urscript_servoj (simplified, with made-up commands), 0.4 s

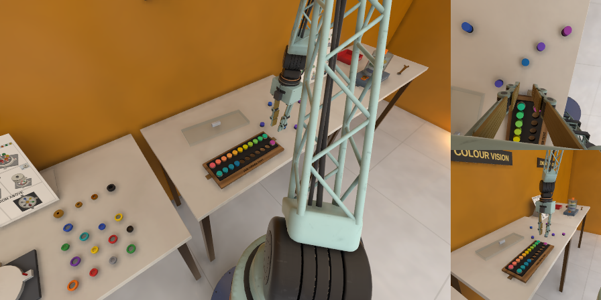R joints 46 44 112 1 25 -137, 531 -508 935, -1 2 -100, -100 0 1, 38. Torso joints 218. Camera 43 165 1645, 53 -38 -76, -58 -81 0
servoj([0.7963, 0.7680, 1.9473, 0.0200, 0.4434, -2.3839])
rq_move(201)
set_torso([0.218])

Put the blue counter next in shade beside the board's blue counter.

servoj([0.8432, 0.8337, 1.8204, -0.0070, 0.4866, -2.4066])
